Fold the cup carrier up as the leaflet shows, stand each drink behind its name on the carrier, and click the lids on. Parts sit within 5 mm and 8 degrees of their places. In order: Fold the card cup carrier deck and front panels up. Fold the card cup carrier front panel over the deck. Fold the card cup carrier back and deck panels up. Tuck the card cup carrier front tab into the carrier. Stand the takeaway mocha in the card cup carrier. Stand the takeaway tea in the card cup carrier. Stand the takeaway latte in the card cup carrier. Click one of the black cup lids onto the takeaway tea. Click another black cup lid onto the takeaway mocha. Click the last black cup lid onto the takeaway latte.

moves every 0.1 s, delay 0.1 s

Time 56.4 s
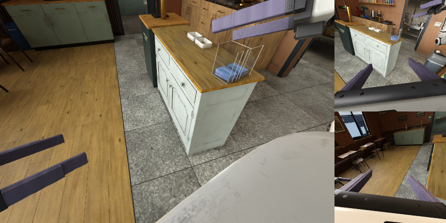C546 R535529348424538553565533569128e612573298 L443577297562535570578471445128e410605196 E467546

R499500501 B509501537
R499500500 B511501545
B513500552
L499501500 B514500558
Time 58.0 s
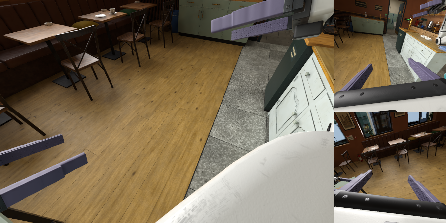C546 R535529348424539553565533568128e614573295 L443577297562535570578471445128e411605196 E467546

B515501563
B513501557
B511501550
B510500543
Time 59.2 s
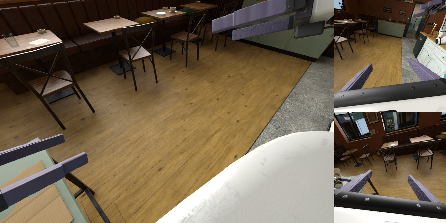C546 R535529348424539553565533568128e611573299 L444577297562535570578471445128e411605195 E467546

hold
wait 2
E508501
E530503
E562507
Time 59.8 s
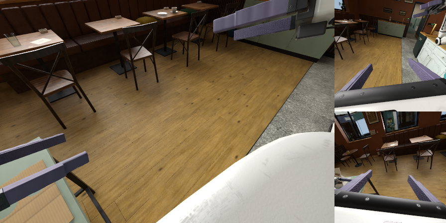C546 R538529347425538554566533567128e612573297 L445577298563535569577471444128e410605197 E468546

E595510
E621513
E634514
E633515
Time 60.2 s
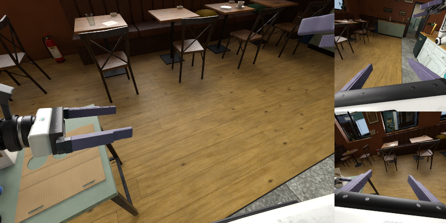C549 R581528323454538580588533535128e629572246 L476577315586535538548471417128e403604236 E492548

E618513
E590510
E554506
hold
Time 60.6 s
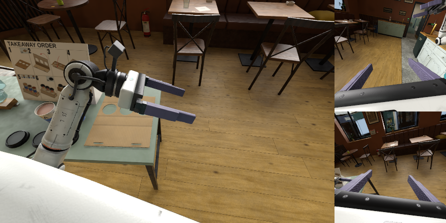C552 R614528274497538592594533489128e620571184 L518576317593535493503471404128e416603282 E520551

hold
hold
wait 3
B501500500
B509500504
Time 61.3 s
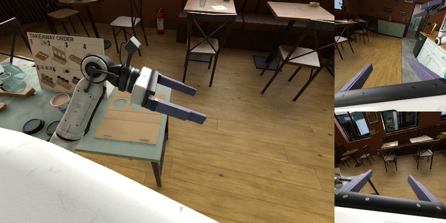C552 R616527268502538592593533484128e617571178 L522576316593535488498471404128e419603286 E523552

B520500509
B527500512
B523500510
hold
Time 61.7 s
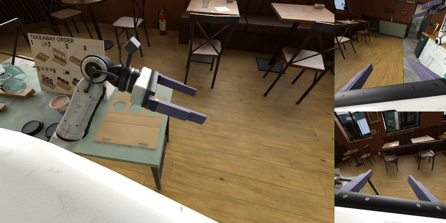C552 R616527268502539592593533484128e617571178 L522576316593535488498471404128e419603286 E523552

hold
hold
hold
hold
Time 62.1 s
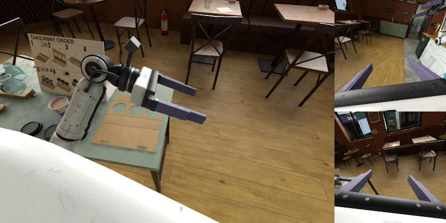C552 R616527268502538592593533484128e617571178 L522575316593535488498471404128e419603287 E523552

hold
hold
hold
R507509510500497499460 L495509510501501502460
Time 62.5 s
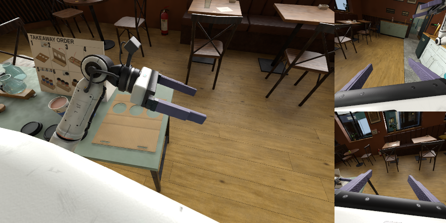C552 R616527268502538592593533484128e617571178 L522576316593535488498471404128e419603286 E523552

R514519520500494498460 L488518520503502505500
R514530528499491497460 L484526528504503507500
R509536531499490496500 L481530533505503509500
R505539533500491496500 L480532534505503509500
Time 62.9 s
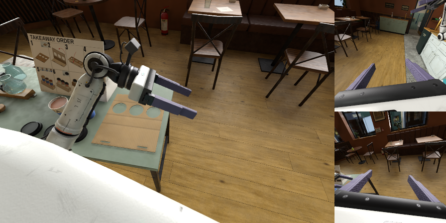C552 R620535276495539592595531492128e616574178 L518583324590541486497475403097e417600289 E523552

R501540533500491496468 L479532535506503509500
R496540533500491496500 L479532535506503509500e499490514
R491540533500491496500 L479531535505503510500e501490515
R486540532500491496500 L479532535505503510500e501489515
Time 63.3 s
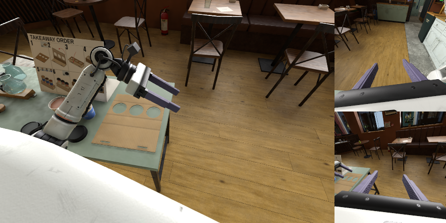C552 R621553290484541590597525506085e614578180 L509597339583554486494482402088e414596295 E523552

R482539530499491496500 L479532535506503509500
R475537527499491497500 L479532535506503509500
R469536524500491497500 L479531535506503510500
R465534523500492497500 L479531535506503510500
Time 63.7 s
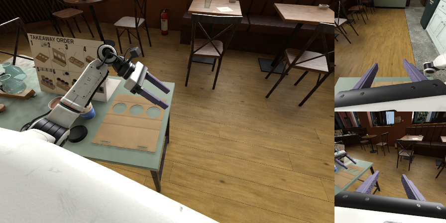C552 R613570304473543586596520520080e614581184 L500611355574566486491489401088e415591302 E523552

R462533522500492497500 L479531535506503509500
R460531520500492497500 L479531535506503509500
R458529518500492497500 L480530534505503509500
R456528517500491497500e490516519 L483524528505502508500
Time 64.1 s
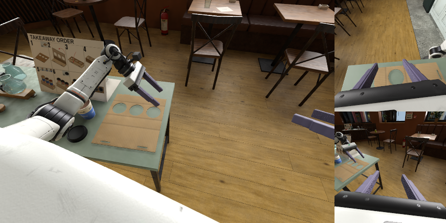C552 R597585313465545582594515532080e612585190 L491624370564576488486496401088e420584309 E523552

R455527516500492497500e488517520 L488518521504501506500
R454525513499492497500e487516519 L494510511
R453523511499492497500 L498503504501500501500
R452522510500492497500
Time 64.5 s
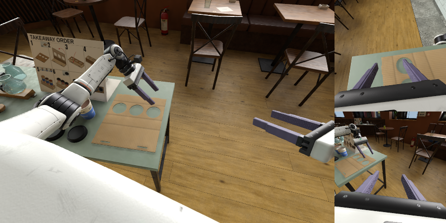C552 R577597320457547577589511543080e607592198 L485632379557581490484499401088e424580314 E523552

R451521508500493498500
R450519507499493498500
R450519507499492497500
R452520511500492497500
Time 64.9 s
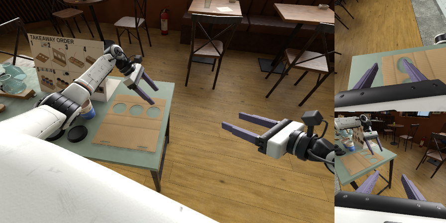C552 R555606325450549571584508553080e600599207 L485633380557582490484500401088e424580314 E523552

R453522514500493498500
R454521515499493498500
R454521515499493497500
R453520514500494497500
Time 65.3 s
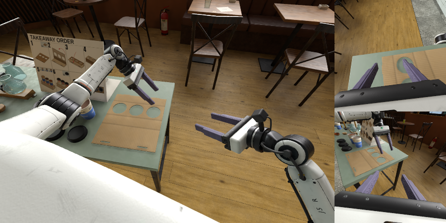C552 R534616331444552565578505563080e591603218 L485633380557582491484500401088e424580314 E523552

R452520514500494498500e471507524
R452519513500493498500e470505525
R452518513500494497500
R452518513499494497500
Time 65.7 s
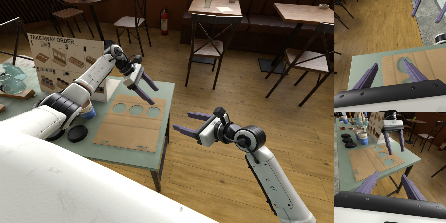C552 R512625337440554559571502571080e579606229 L485633380557582491484500401088e424580314 E523552

R454516513499494498500
R462514510500495498500
R472510507500497499500
R485505504
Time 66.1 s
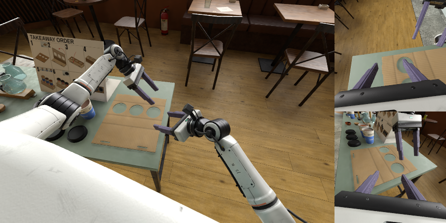C552 R493632342437557553564500577080e567605240 L485633380557582491484500401088e424580314 E523552

R496502502500500500500
hold
hold
R504508503 L504512502500500500496
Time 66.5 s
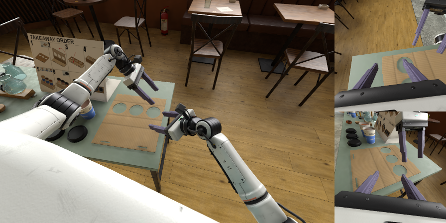C552 R489633344437557552563500577080e565604242 L485633380557582491484500401088e424580314 E523552

R507517506500499500500 L508523504
R506520505 L507526503
R503518503 L503522502
R500513500 L501516501
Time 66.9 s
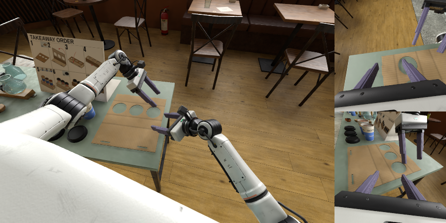C552 R491639345436557551563500578080e565604242 L487640380557582490483500401084e428580315 E523552

R500510500 L500511501501499501473
R500508500
R500508500
R501508500499500500500
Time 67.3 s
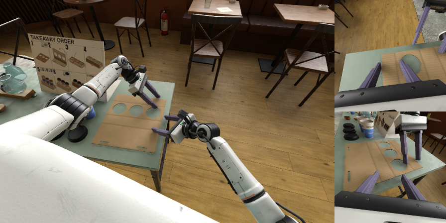C552 R491643346436557552563500578080e565604243 L488645381557582491484500401066e430581315 E523552

L500505501500500500500
R502508499
hold
hold
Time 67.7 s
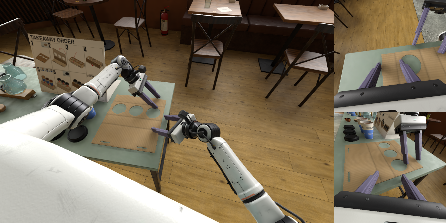C552 R491643346435556552563501578080e565604243 L488645381557582491484500401066e430581316 E523552

L500498501505500500500
L499490500510500499500e480516483
L499481499514500498500
L499477497515500497500
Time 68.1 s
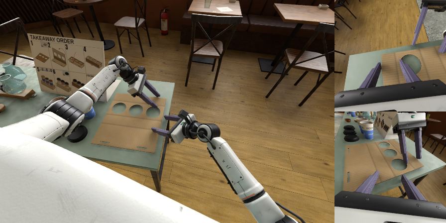C552 R491643346435556551563502578080e565604242 L488642380557582499484510402066e425584311 E523552

L499477496516500497500
L499477494516500497500
L499477493516501497500
L499478492515501497500
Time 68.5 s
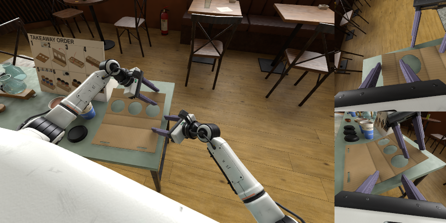C552 R491643346435556551563502578080e565604242 L487632378560577520486536408066e412590301 E523552

L498478490515501497500
R501508499500499497500 L498478488516501497500
R500508499500494497500 L498479486516501497500e481505472
R498508500500489498500 L498480485515501497500
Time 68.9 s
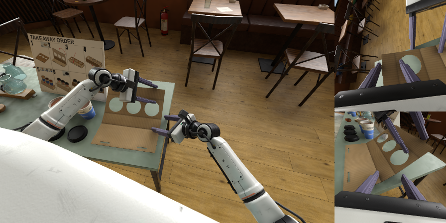C552 R490643346434556550561501579080e565604243 L486622374564567539488559420066e401591289 E523552

R498508500500486498500 L498481484515501498500
R497508500500486497492 L498482482515501498500
R497508498500486497500 L498483481516501497500
R496508496500486497484 L498485480516501497500
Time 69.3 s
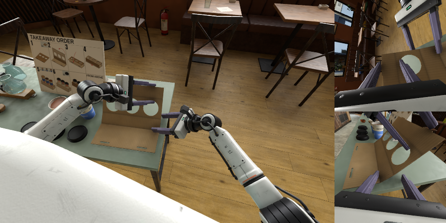C552 R488643347425555537545501589080e564599251 L485614366566552554490577437066e394593275 E523552

R496508495500486497500 L497486479515501498500
R498508497501486497492 L497489480514501498500
R497508495501486498500 L498492483511501498500
R498508496501488498500 L498494487508501499518
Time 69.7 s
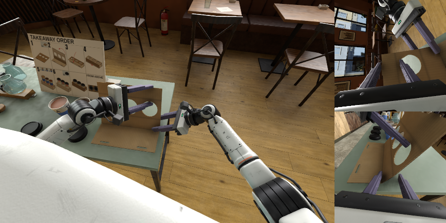C552 R486643345419556520524501597057e560592260 L484608358568535564494591458066e390594259 E523552

R499508497500492497500 L499497493504501499500
R502508498500497497500 L500499498501500500500
L500500500
R502507499
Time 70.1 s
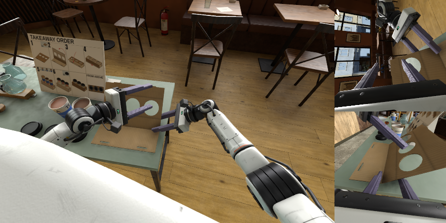C552 R485643344418556512515501599057e556585266 L484606355569530566494593464084e389593253 E523552

hold
R501507498501500498493 L499500499499500500496
R501507497 L498495490
R501507496501500498486 L496488483498500501500
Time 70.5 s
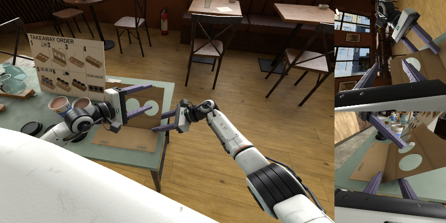C552 R485643344418556512515501599057e556585266 L483606354569531566494593463084e389593253 E523552

R501507494 L493478492492499502500
R500507494501499498478 L491469506486499502500
R500508495 L490464513484499503500
R500508496501500498490 L490464514483499504476
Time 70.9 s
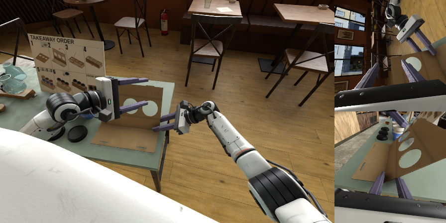C552 R485643343418556512515501599038e557587264 L480595353567542562492586450080e387591256 E523552

R500508494 L489467513483499504500
R501508495501500498490 L488474512483498504500
R500508494 L487488508483498504500
R501508494500500498490 L486502505483499504500
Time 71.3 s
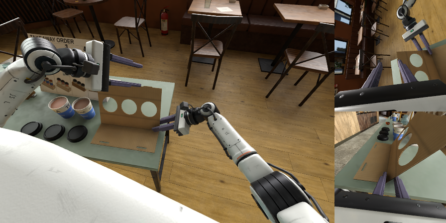C552 R485643341418555512515501599026e559589262 L475582358562561550488570429056e382577280 E523552

R500508494500500498490 L486509503483500504500
R501508495501500497490 L486511502483499504500
R501507495 L485512502483499504500
R501506498501500498493 L485512502484499504500
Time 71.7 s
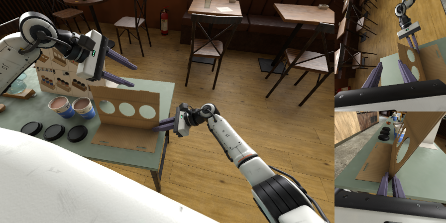C552 R484643339418556512515501599013e560590261 L468586359557576532486548413056e380565289 E523552

L488516499484499504500
R502505500 L491523496483499505500
L494528492483499505500
L496527486484499506500
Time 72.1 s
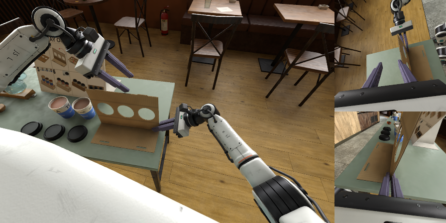C552 R484643339418556511514501599006e560591260 L464594357551585512485523404055e383563295 E523552

L495519478484500507500
R502505501500501499490 L494509473485500507500
L495504475487500505500
L496502481490500504500
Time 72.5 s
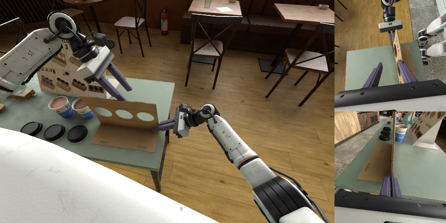C552 R484643339418556511514501599004e560591260 L461600348543590492484499401055e386564299 E523552

L498501489
R503505501500501498500
hold
L500500500499500500500
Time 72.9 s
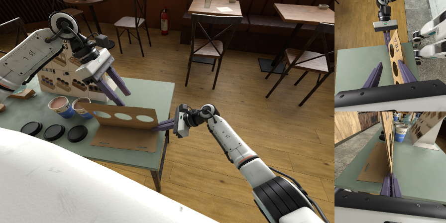C552 R484643338418556511514500599003e560591260 L461601344540590486484492402055e386564299 E523552

hold
hold
L498503493495501502500
L496507486490501503500
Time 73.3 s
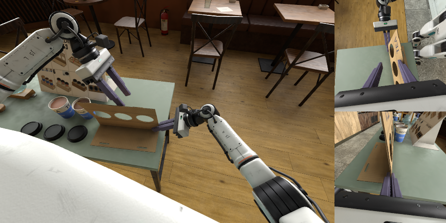C552 R484643338418556511514500599002e560591260 L460601343540590485484491402055e387564299 E523552

L494510480486501505500
L493512476484501506500e504497506
L493515476484501507500e503495506
L493517476483502508500e506498507
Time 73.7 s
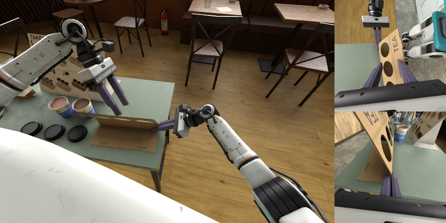C552 R484643338418556512514500599002e560591260 L458605334533588466485470406055e389564301 E523552

L494519477483503508500e509501509
L494519478483503507497e509503508
L494522478483502506500e509503507
L495525479483502506495e510502508
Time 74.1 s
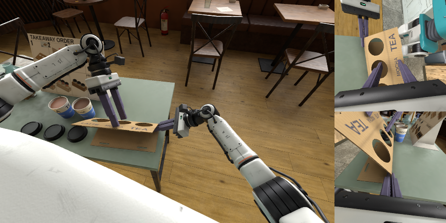C552 R484643338418556512514500599002e560591260 L456613325523580444487445417055e392564305 E523552

L495527479483502505500e511504508
L495527481484502504500e512506507
L496524483487501503500e511505506
L497519485490501503494e508503505
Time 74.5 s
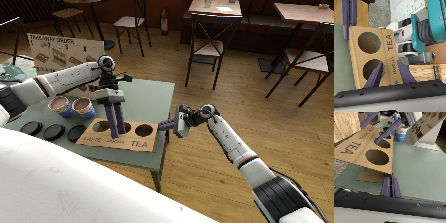C552 R484643338418556511513499599003e560591260 L454624317516565425489426434051e397566308 E523552

L498513488494501502500
L497509490497501501490
L497508491
L497508491498501501489
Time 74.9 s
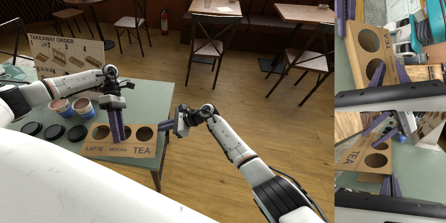C552 R483643338418556510511499599004e560591260 L454628314516560422490422438037e399567310 E523552

L497508492
L497508494499500501488
L497508495
L498507497498501501494
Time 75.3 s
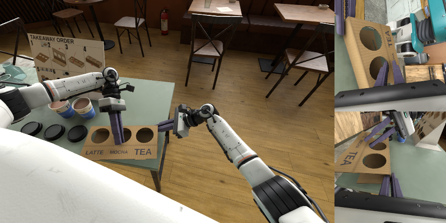C552 R483643337418556509511500599006e560591261 L453630313516560422490422438016e399568309 E523552

L500505499
L500504499
hold
hold
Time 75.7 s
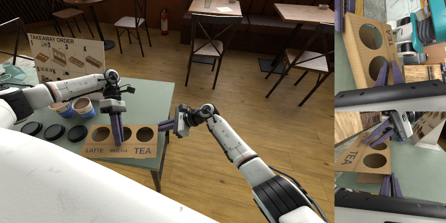C552 R484643338418556510512500599006e560591261 L453632313515559421491421439014e400569309 E523552

hold
L501502500505501499500
L501504501510501498500
L501505503514500497500
L501504504516500497500
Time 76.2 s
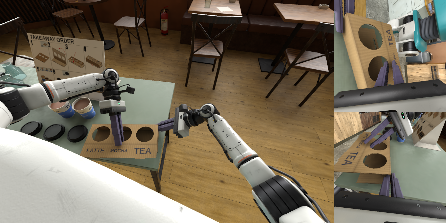C552 R484643338418556510512500599006e560591261 L453632313515565425490426434014e397567308 E523552

L502504505517500496500
L502504505518501496500
L502503506518501496500
L503502506517500495500
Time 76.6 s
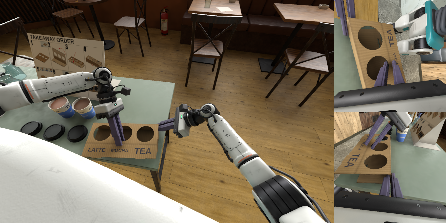C552 R484643338418556510512500599005e560591261 L453634315517580443488444418016e389561303 E523552

L503502506517500495500
L504501507518501495490
L504501506518501496500
L503502505517501496495
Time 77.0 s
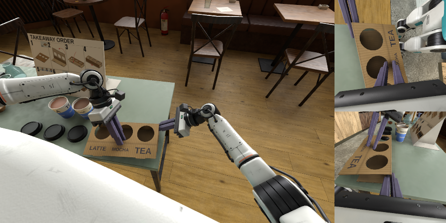C552 R485643338418556510513500599004e561591261 L454635318521592466486468406013e381554297 E523552

L502504505516501496500
L502504505515500496500
L502507503512500497500
L500512500507501499500
